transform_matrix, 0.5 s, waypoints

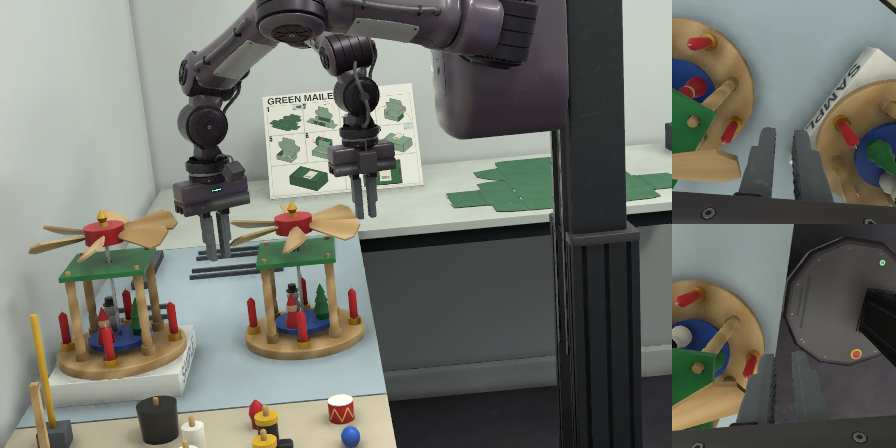R 270 -84 195, 0 0 -100, -97 -23 0, 12. L 519 87 195, 0 -1 -100, 88 47 0, 12. Base. Camera 336 1654 649, -1 -96 -26, -100 3 -9
right matrix: 0.225 -0.974 0.003 0.270 -0.974 -0.225 0.002 -0.084 -0.001 -0.003 -1.000 0.195; gripper: 0.012
left matrix: -0.467 0.884 0.001 0.519 0.884 0.467 -0.006 0.087 -0.006 -0.002 -1.000 0.195; gripper: 0.012
base: 0.000 0.000 0.000

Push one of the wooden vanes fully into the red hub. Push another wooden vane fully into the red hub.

right matrix: 0.225 -0.974 0.003 0.281 -0.974 -0.225 0.001 -0.080 0.000 -0.003 -1.000 0.200
left matrix: -0.468 0.884 -0.003 0.510 0.884 0.468 0.003 0.077 0.003 -0.001 -1.000 0.198
